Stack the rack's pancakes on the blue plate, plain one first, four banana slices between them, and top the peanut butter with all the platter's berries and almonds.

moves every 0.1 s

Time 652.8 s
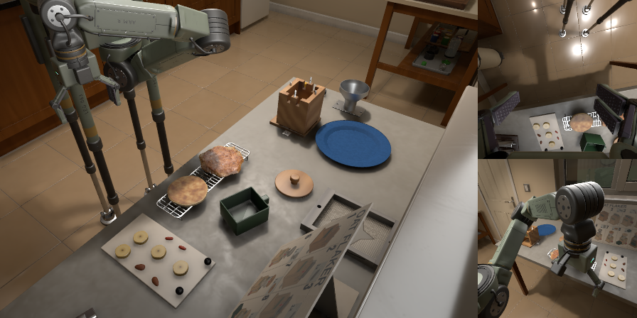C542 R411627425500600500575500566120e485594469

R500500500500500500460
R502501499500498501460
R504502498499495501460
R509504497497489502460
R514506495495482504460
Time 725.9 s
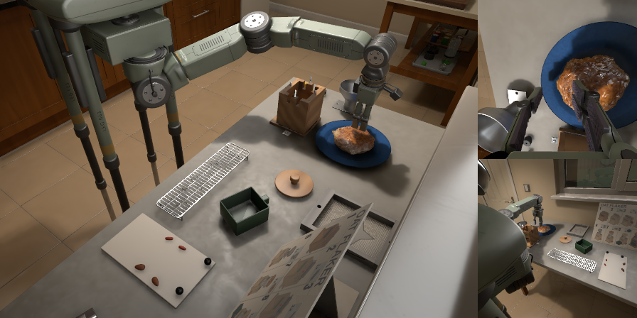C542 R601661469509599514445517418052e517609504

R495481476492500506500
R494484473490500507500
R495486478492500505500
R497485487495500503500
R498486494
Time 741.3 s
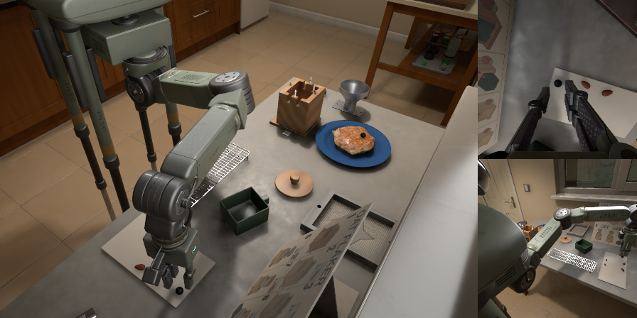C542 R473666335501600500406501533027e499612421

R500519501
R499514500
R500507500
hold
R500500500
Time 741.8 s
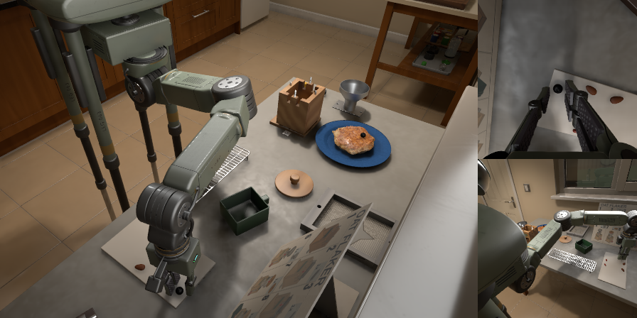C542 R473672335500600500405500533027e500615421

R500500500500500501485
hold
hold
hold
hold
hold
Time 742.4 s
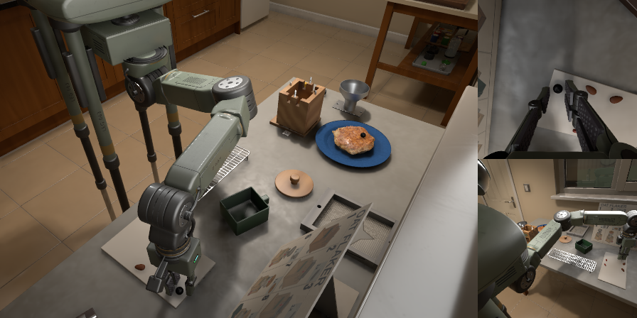C542 R473672335500600500406500533025e501615421

hold
hold
hold
hold
R500498500500500500497
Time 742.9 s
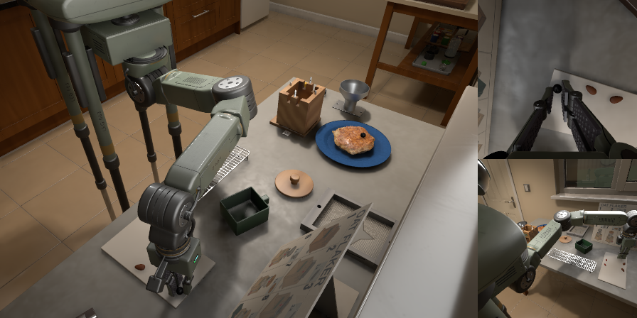C542 R473672335500600500405500533014e501615421

R500493500
R500486500
R500479500
R499478500
R499483500
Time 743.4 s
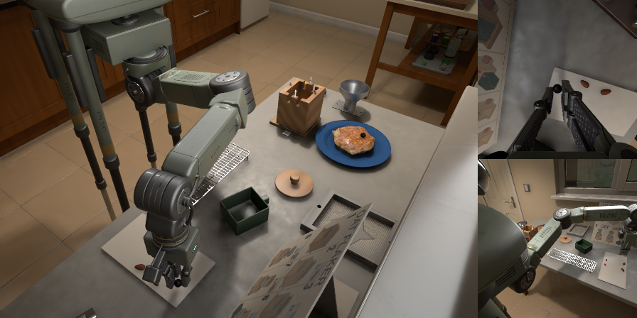C542 R473663335499600500406500533014e499611421

R500491500
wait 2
R500500500
hold
R502498502
R506496506
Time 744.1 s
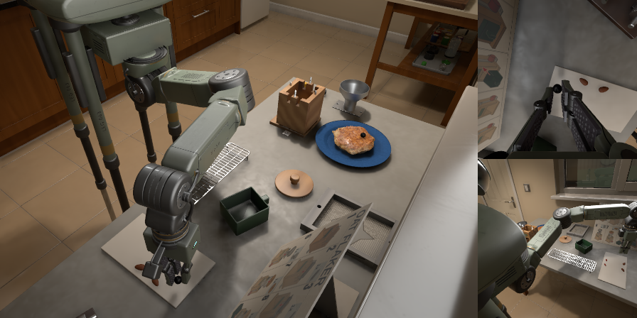C542 R474661335500600500405500533014e499610422

R514491514
R522486524
R529483532
R534484537
R536485539
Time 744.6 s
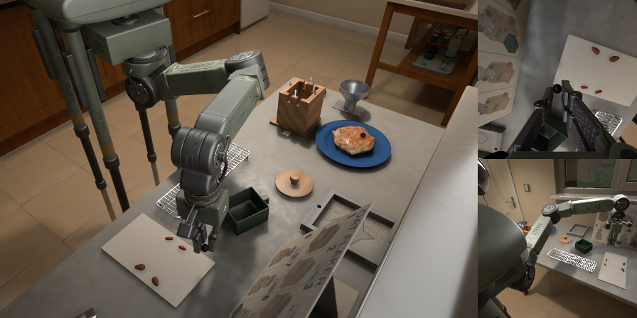C542 R488654351500600499405500533014e508606436

R536487539501500500500
R537490540
R537492540
R538494541
R538496540
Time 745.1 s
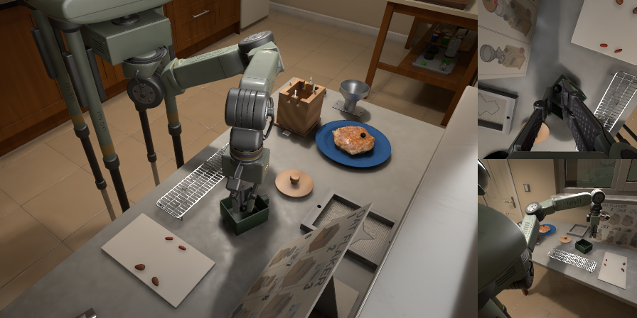C542 R508649373500600500405500533014e517604459

R538498540
R537500540
R537500541
R537500540
R538500540
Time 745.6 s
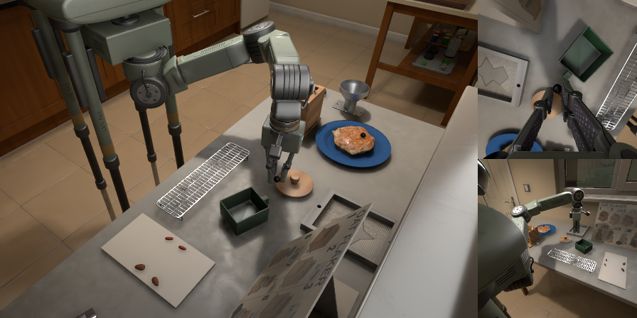C542 R529649395499600500405499533014e520606481

R538500540
R538500541
R537500541
R537500540
R538501540
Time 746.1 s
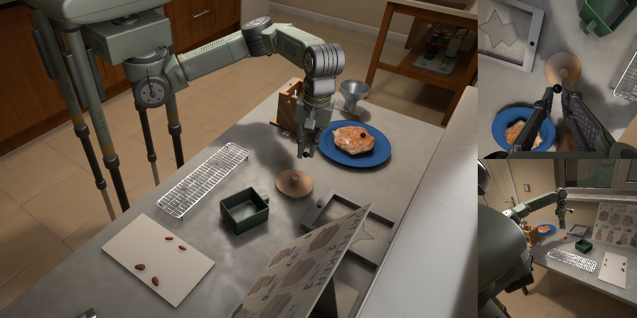C542 R547648415499600500406499533014e519609498

R538501541
R538502542
R538502541
R537503539
R537505540
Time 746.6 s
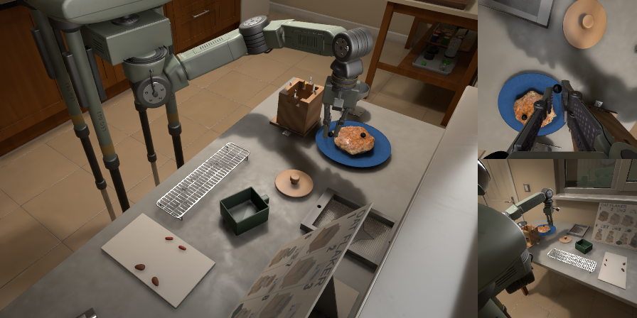C542 R570650440499600500406499533014e517612508

R537507540
R536511539
R534516537
R530521532
R520525521
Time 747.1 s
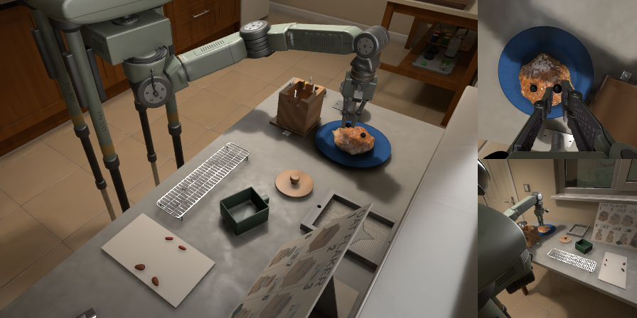C542 R588658460499600500406499533014e517617512

R511523510
R504518504
R500511500500500499508
hold
hold
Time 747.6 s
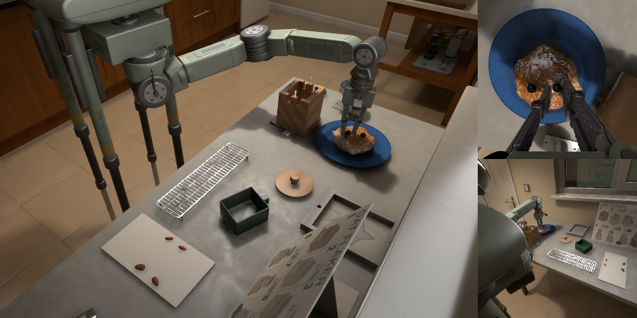C542 R589665462500600500405500533020e518621514

hold
hold
hold
R500494500
R499486499500500500507
R491477493
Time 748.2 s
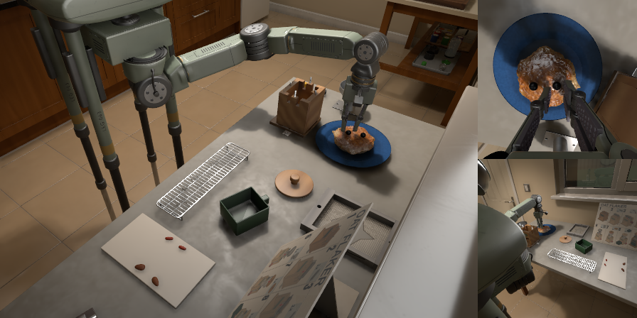C542 R589661461500600500405500533023e517620513

R481474486
R469482478500499500500
R461493471500498500500
R457499468500498500500
R456500468500498501500
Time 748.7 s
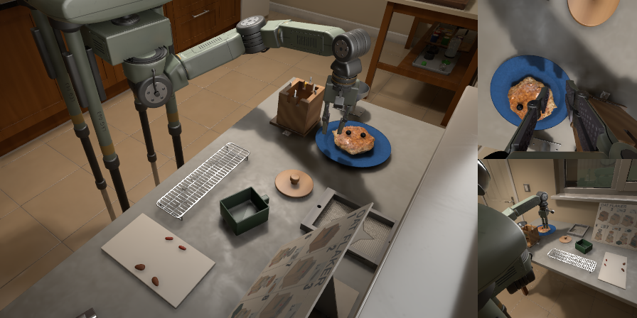C542 R572655448501600500405501531029e515615516

R456501469500498501500
R456501468500498501500
R455501467
R456501467499498501500
R455501466
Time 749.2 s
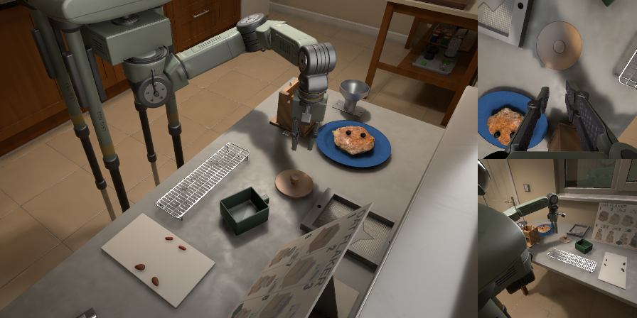C542 R546655429501600500404500527029e515612513

R457500468500498501500
R455500467
R455501467500498501500
R457501468e506496476
R457500468499498500500
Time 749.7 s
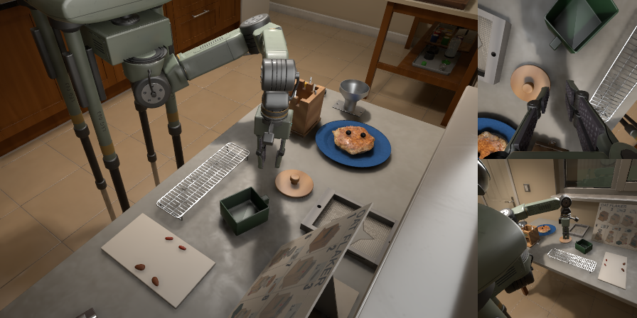C542 R524655413500600501403500524029e518609502

R456500468
R455500468500498501500
R456501467
R456501467499498501500
R456500468499498500500e504507458
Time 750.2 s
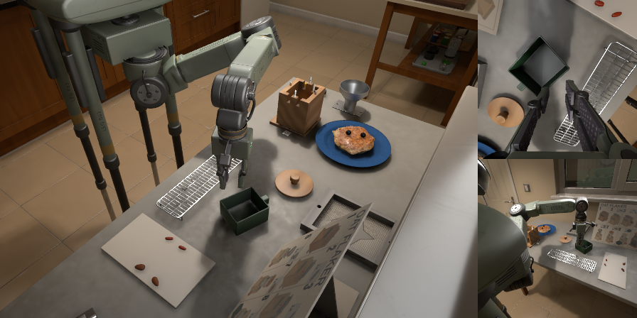C542 R497655394500600500402500520029e519603483

R457500469e502509455
R456501467500499501500e496500454
R456501467500498501500
R457500469499498500500e490501453
R459501470499498500500e491510454
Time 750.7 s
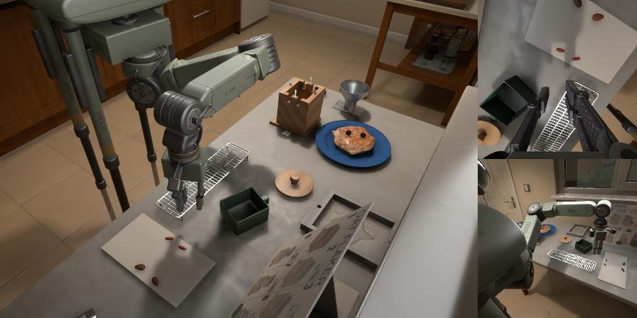C542 R473656376500600500402500517029e516604457

R465505474e490509461
R473510480
R484512488
R493513495
R498508499
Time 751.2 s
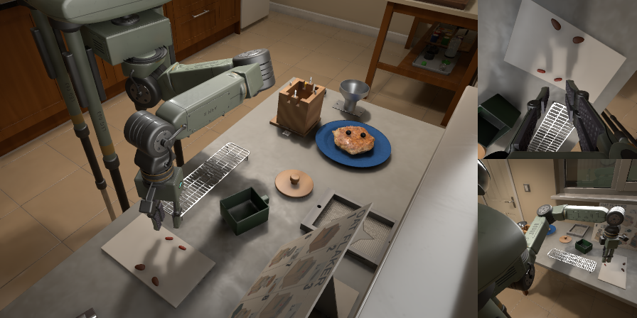C542 R463661368500600500401500517029e512608443

R500503500
hold
hold
R500505500
R499512500
R499518499
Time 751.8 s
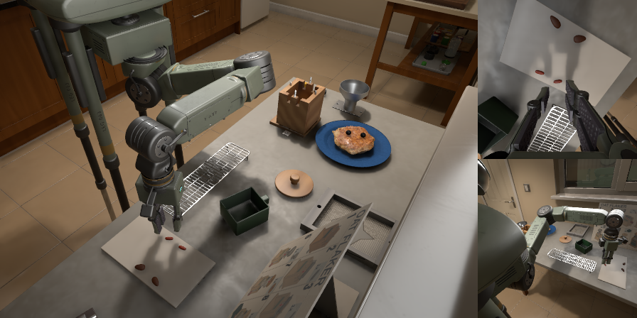C542 R463665368500600500401500517029e513609443

R499521499
R500520500
R500514500
R500507500
R500502500
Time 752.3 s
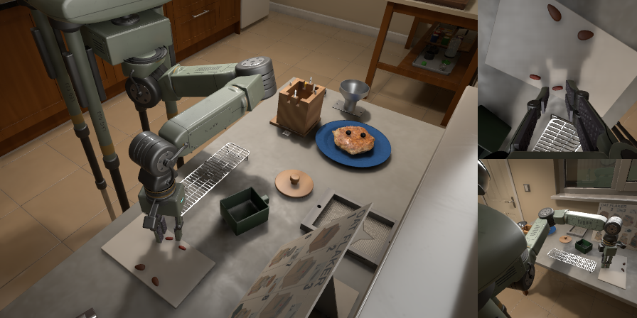C542 R463672368500600500401500517029e514613442

hold
R500500500500500500486
hold
hold
hold
hold
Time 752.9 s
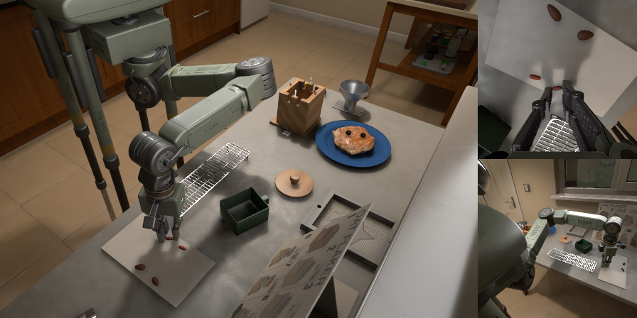C542 R463672368500600500401500517018e514613442

hold
R500497500
R500493500
R500486500
R501479500
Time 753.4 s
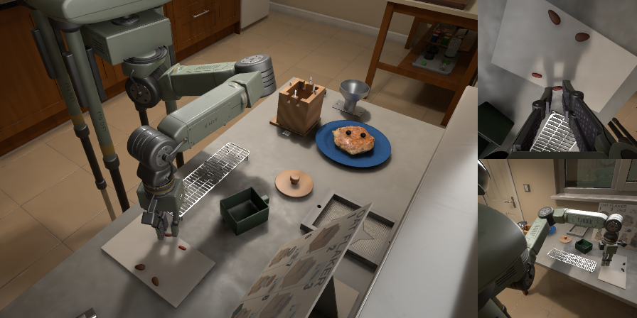C542 R463669368500600500401500517017e514611443

R501479500
R500484500
R500491500
hold
hold
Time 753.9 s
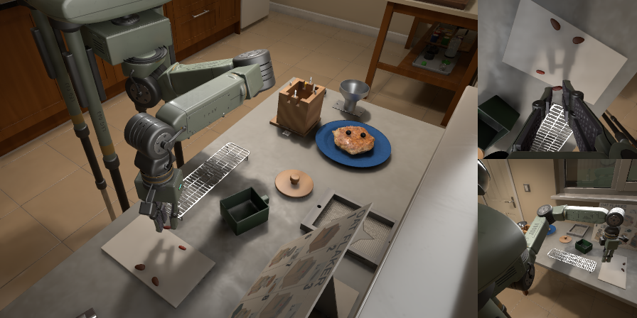C542 R463662368500600500401500517017e513608443

R500500500
hold
R502498502
R507495504500501500500
R517491510
R527487517500501500500
R537484523500501500500
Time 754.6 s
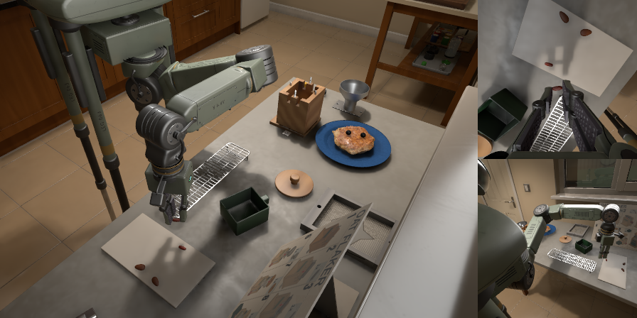C542 R468659371500600500402500518017e515607450

R542483526500502500500
R544485527
R545488528501501500500
R546491528501501500500
R547493529500502499500
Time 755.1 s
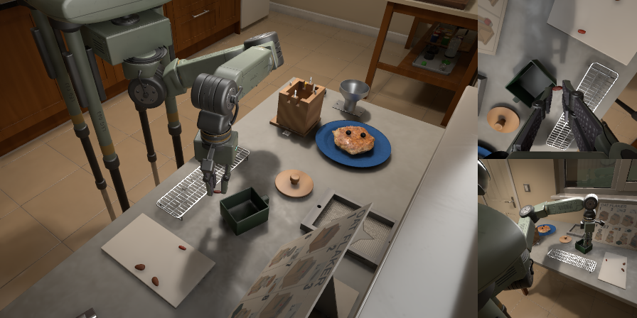C542 R494650387499600500402499520017e520608472

R547495529500502499500
R546497529501502500500
R546498528e497497533
R548499529501501499500e495494533
R547500529500502499500e497501528
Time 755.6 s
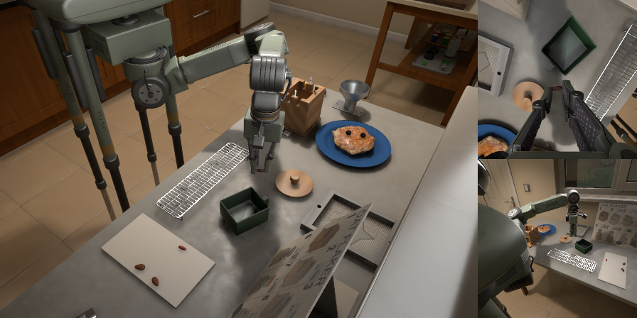C542 R520649403500600500403500524017e520610491

R546500529
R547501529500501500500
R547500529501502499500e493494520
R547500529501502499500e492490517
R546499528
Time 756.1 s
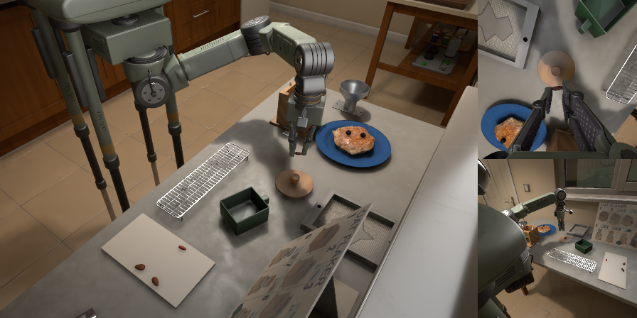C542 R545649420500600500404499527017e518610503

R546501528500501499500
R547502529500502499500
R547502528
R547503528500502499500
R547505528
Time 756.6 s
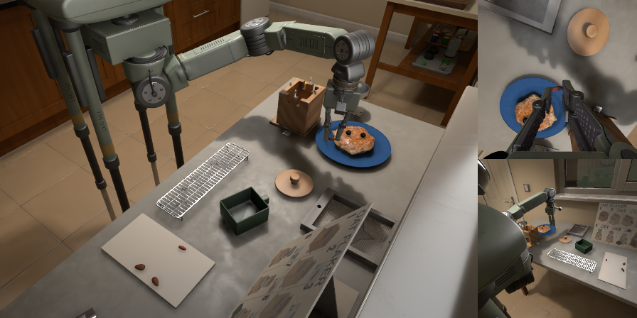C542 R570650435500600500405500530017e518613505

R547507529501502500500
R545511527
R544516526500501499500
R536521520500501498500
R524526514
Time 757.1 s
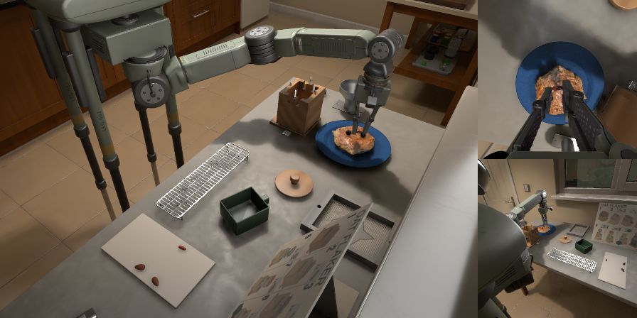C542 R594657451499600500405499532017e521617499

R513524506
R505519502
R501511499500500499508
hold
hold
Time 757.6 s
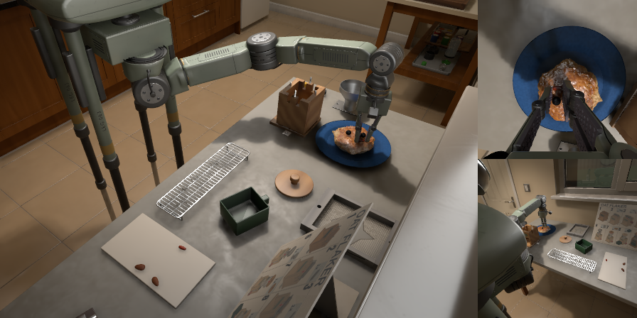C542 R597665452500600500405500532021e522621500

hold
hold
hold
R500494500
R498487499500501500504
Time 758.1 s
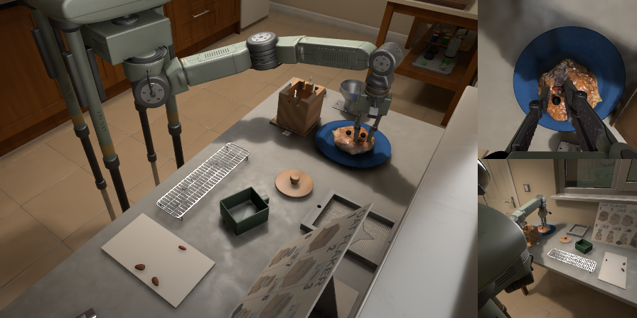C542 R597664452500600500405500532025e522621499

R491478493
R482473487
R470481479500501500500
R461493472500502501500
R457499468500502501500
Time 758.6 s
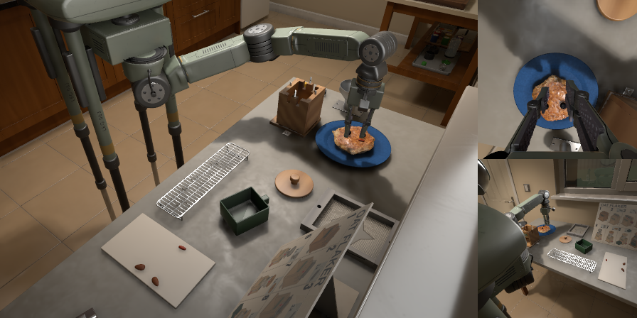C542 R587655445501600500406501534029e520616502

R456500469500502501500
R455500469500503500500
R455501468500503501500
R456501467500502501500
R457501468499502501500
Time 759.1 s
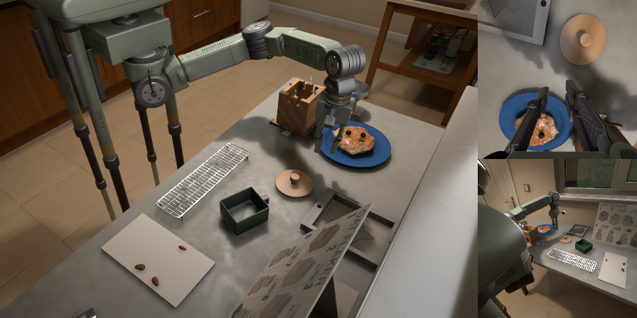C542 R561655426501600501408500539029e519614503

R456501469499502501500
R456500468500503501500
R456500468500503501500
R456501469
R456501469499502501500
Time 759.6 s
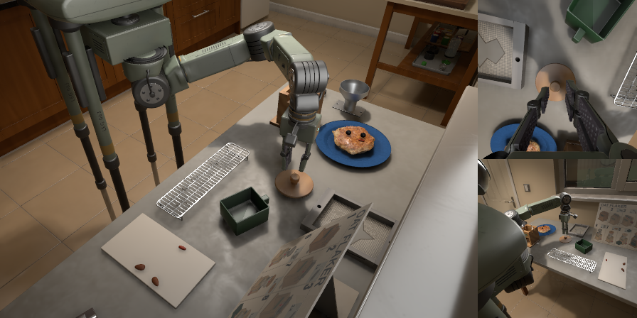C542 R537655409500600500409500542029e521612496

R456500467499503501500
R457500468500503500500
R457500469500502500500
R456500469500502501500
R457501470500503501500
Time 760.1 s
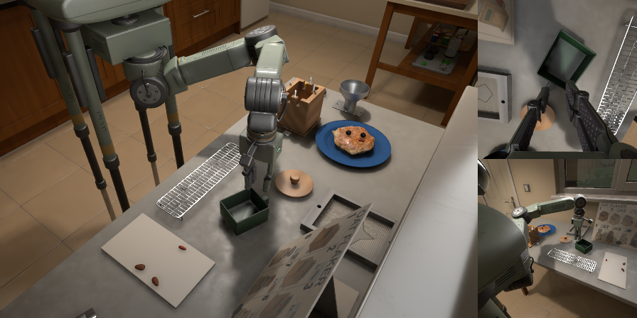C542 R515655393501600500411500546029e521609480

R457501469
R457500469499502500500
R457500469499503500500
R456500468
R456500468500502501500
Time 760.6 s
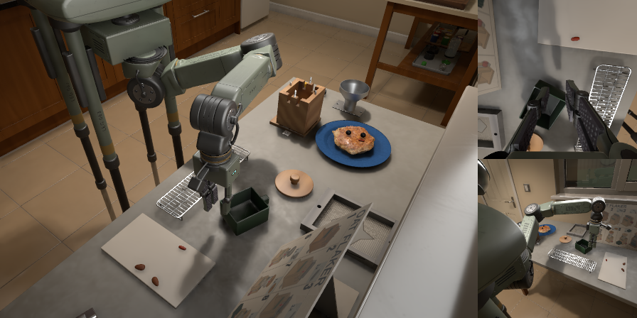C542 R489656374500600500414500551029e517605459

R457501470500503501500
R465505475
R472509480499501500500
R485513489
R493513495
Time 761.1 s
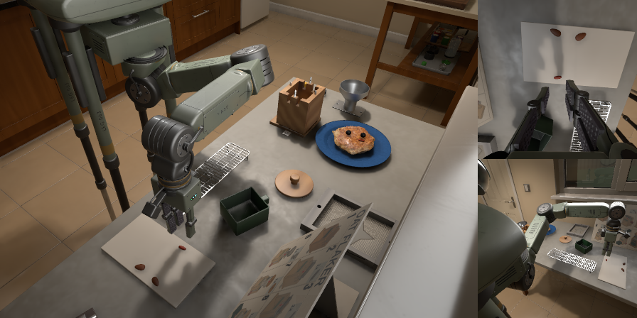C542 R472659362500600500415500553029e511606443

R498508499
hold
hold
hold
R501506500
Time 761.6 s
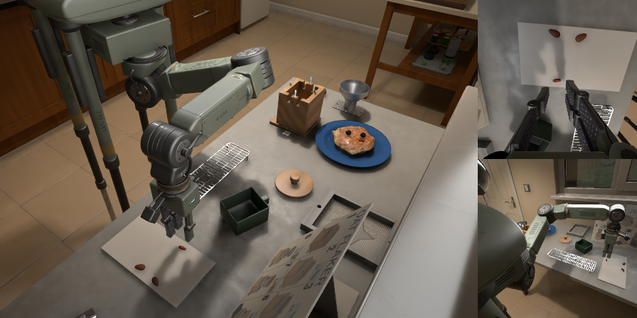C542 R472661361500600500415500553029e512607442

R500512500
R500518500
R500521500
R500519500
R500513500
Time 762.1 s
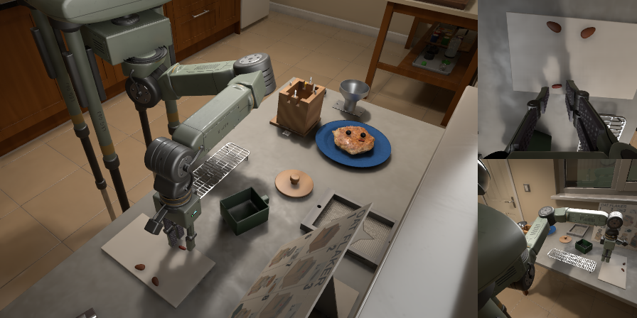C542 R472671361500600500415500553029e513610442

R500508500
hold
hold
R500499500500500500486
hold
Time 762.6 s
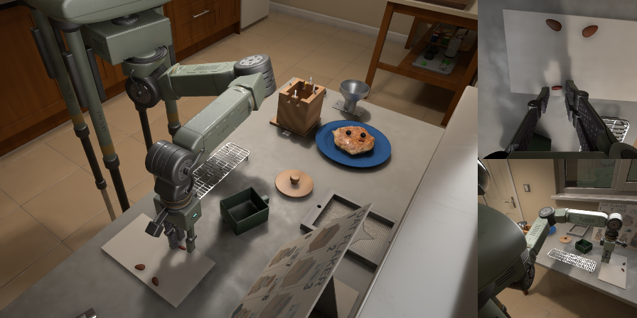C542 R472672361500600500415500553025e513611442

R500500500
hold
R500500500
R500496500
R500490500500500500497
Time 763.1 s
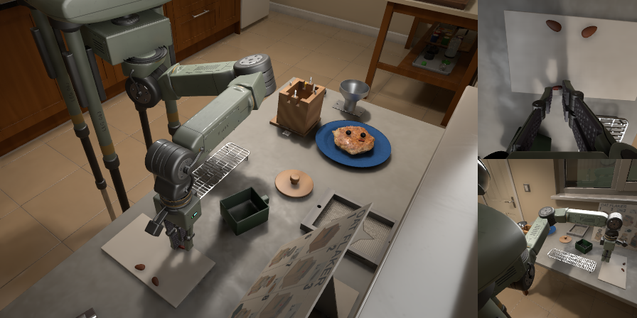C542 R472671361500600500415500553017e513611442

R500482500
R500478500
R500481500
R500487500
R500493500
